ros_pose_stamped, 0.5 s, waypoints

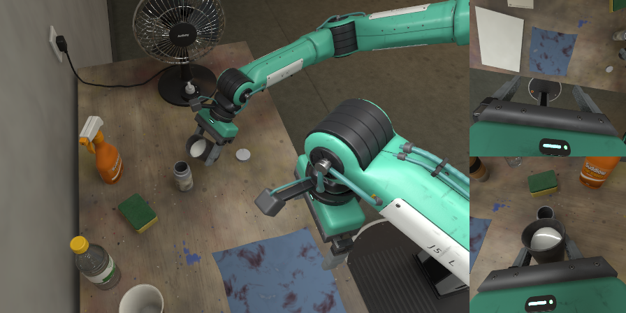R 778 -316 1005, 52 24 -82, 42 -91 0, 61. L 660 69 1278, 0 0 -100, 0 -100 0, 110. Camera 839 272 1789, -15 -57 -81, -97 25 0
right_pose: {position: {x: 0.7781, y: -0.3161, z: 1.0047}, orientation: {x: -0.932, y: -0.206, z: -0.293, w: 0.064}}
right_gripper: {position: 0.0610}
left_pose: {position: {x: 0.6602, y: 0.0691, z: 1.2778}, orientation: {x: -1.000, y: -0.001, z: 0.001, w: 0.001}}
left_gripper: {position: 0.1100}

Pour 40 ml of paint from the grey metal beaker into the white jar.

right_pose: {position: {x: 0.7790, y: -0.3146, z: 1.0033}, orientation: {x: -0.939, y: -0.208, z: -0.269, w: 0.059}}
right_gripper: {position: 0.0510}
left_pose: {position: {x: 0.6594, y: 0.0690, z: 1.2784}, orientation: {x: -1.000, y: -0.001, z: 0.000, w: 0.000}}
